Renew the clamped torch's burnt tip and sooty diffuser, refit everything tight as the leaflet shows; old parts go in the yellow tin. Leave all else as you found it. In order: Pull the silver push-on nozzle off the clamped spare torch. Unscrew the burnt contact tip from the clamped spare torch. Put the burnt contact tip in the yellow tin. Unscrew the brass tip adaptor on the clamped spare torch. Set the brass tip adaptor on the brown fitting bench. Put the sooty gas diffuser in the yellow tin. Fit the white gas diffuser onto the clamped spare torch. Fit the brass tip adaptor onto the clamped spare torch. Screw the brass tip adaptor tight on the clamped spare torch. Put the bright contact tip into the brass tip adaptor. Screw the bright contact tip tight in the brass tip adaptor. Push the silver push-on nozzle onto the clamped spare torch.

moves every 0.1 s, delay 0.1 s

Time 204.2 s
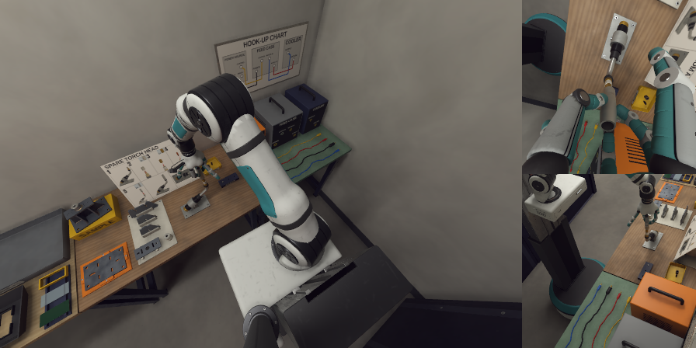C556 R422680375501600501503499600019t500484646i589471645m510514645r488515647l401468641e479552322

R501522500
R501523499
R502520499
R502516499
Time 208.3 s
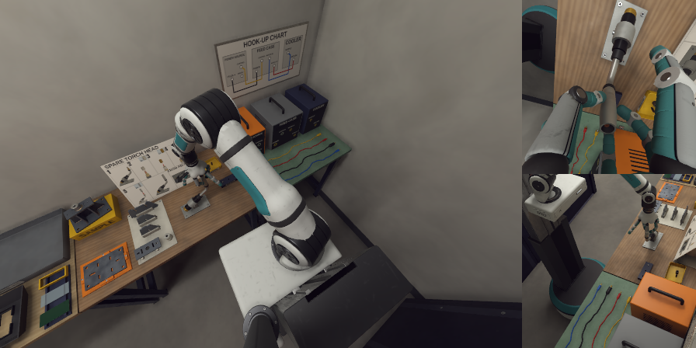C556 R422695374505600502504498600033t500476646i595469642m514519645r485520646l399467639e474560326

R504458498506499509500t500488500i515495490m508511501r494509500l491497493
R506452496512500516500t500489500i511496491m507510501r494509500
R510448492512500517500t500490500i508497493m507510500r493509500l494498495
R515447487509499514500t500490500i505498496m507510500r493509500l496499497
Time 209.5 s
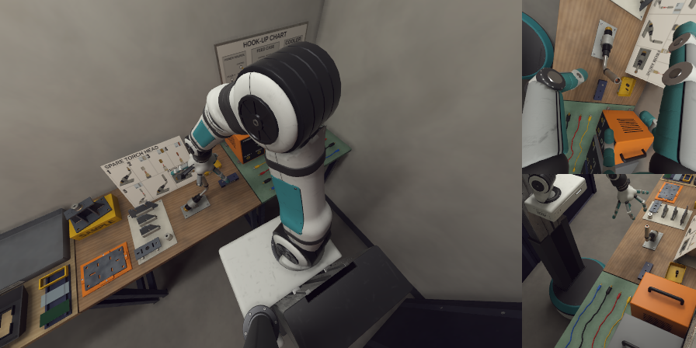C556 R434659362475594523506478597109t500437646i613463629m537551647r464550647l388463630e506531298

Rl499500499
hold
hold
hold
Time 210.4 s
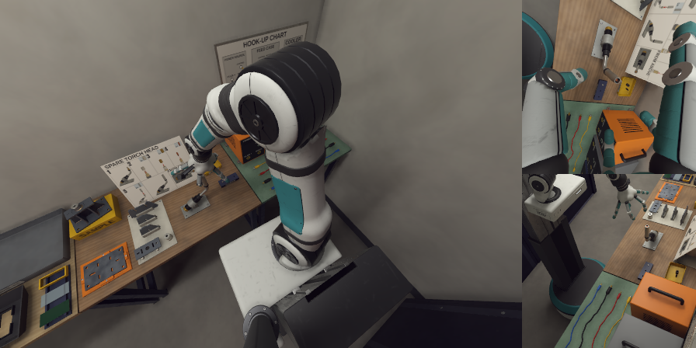C556 R434659363475594523506478597109t500437646i613463629m537551647r463551647l389464631e506531298

done
